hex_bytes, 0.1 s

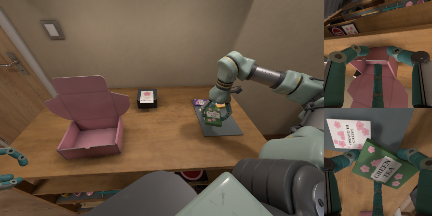R 247 427 435, 0 100 0, -26 0 -96, 76, tips 0 -45 147, 40 23 146, -40 23 146. L -420 380 142, 34 91 26, -88 40 -25, 38, tips 0 27 147, 23 -13 146, -23 -14 147. Base. Head -33 42. Camera 531, 0 67 74, 100 0 0

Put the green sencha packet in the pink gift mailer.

71D8B77EB8027FA8F591A800800800800800800800800800800800800800800800BAA800800800800800800800800800800800800800800
